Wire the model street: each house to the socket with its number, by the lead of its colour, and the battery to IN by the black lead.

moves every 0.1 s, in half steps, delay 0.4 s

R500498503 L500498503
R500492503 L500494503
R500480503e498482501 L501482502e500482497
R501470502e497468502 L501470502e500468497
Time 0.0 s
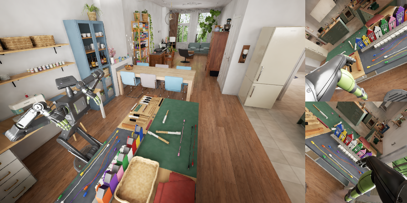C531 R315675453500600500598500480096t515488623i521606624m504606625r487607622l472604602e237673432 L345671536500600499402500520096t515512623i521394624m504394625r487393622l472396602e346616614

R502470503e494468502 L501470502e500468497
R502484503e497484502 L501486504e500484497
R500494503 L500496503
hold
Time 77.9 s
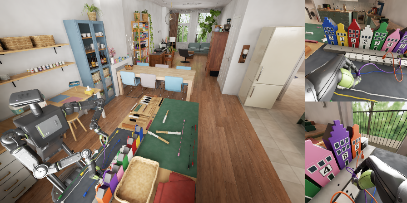C531 R397754396562579502503500400002t516534624i516559626m507544568r490542560l479540554e297723390 L380747468506579439401499489001t515465624i516442626m506455563r490457556l478458551e348687567

R496500498494500499500t501514495m500500497l500501498
R496502498492500499500i502486495r499501498
R496504498490500500500m500501498
R496504498492500499500
R497500500
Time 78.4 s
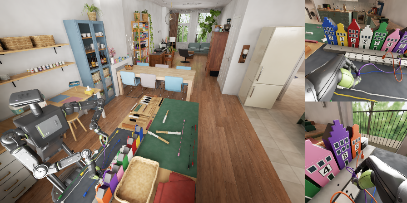C531 R397754396561579502503500400001t516536624i516559626m507544566r490542558l479541553e297723390 L380747468506579439401499489001t515465624i516442626m506455563r490457556l478458551e348687567

hold
hold
hold
hold
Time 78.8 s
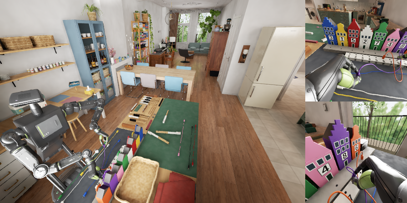C531 R397755395562579497503493400001t515536624i516558626m507545563r490543557l478542551e297723390 L380747468506579439401499489001t515465624i516442626m506455563r490457556l478458551e348687567

R498498501
hold
R498502501497500500500
R497504500
R497506500500500500500
R496508498t501512496
R494510499
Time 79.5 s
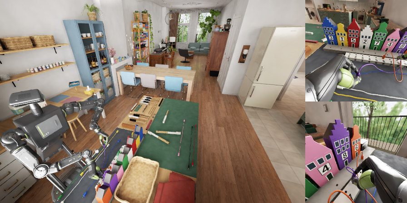C531 R397756396562578496503493400001t515536624i516558626m507545563r490543557l478542551e297723390 L380747468506579439401499489001t515465624i516442626m506455563r490457556l478458551e348687567

R494514499t501513496i503485494
R494518499t501516495i503482493
R494522502t501519493i504480492
R496520501t501522491i504477490
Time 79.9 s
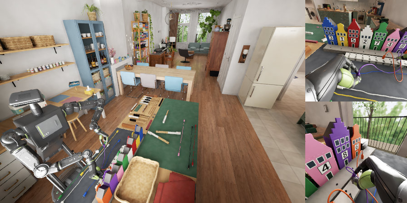C531 R397757396562578496503492400001t516536624i516558626m507545563r490543557l478542551e297723391 L380747468507579439401499489001t515465624i516442626m506455563r490457556l478458551e348687567

Rt501524490i503475488
R496516495t501526489i501472487
hold
R498510497
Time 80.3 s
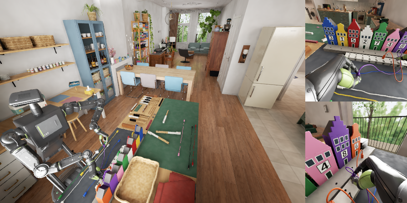C531 R397758396563578496503492400001t517536624i518558626m507545563r490543557l478542551e297724391 L379747468507579439401500489001t515465624i516442626m506455563r490457556l478458551e348687567

R498502497
R498502497
hold
L497496500
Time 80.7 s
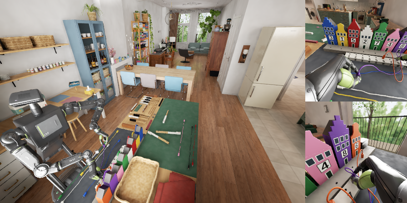C531 R397758396563578496503492400000t517536624i517557626m507545563r490543557l478542551e297724392 L379747468507579439401500489001t515465624i516442626m506455563r490457556l478458551e348687567

hold
hold
Rt501520492i503480491m500500502r500499501l501499501
R495504497t500505498i500495497m500499504r500498504l501498505
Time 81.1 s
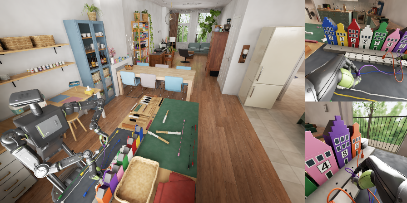C531 R397758396562578496503492400001t516536624i517557626m507545563r490543557l478542551e297724391 L380747468506579439401499489001t515465624i516442626m506455563r490457556l478458551e348687567

Rt499495500i498505499m499498509r500498508l501498507
Rt499494501i498507500m499499509
Rt499494500i498507500r500500504l500499504
Rt500497500i500504500r500500502
R499490498i500501500m500500501
R499482498
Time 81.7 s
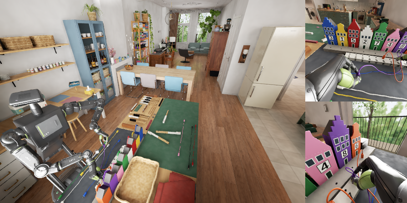C531 R397758396562578496503492400002t516534624i516559625m507544568r490541561l479540556e297724391 L380747468507579439401499489001t515465624i516442626m506455563r490457556l478458551e348687567

R500474500t500501500
R502474499
R502482499
hold
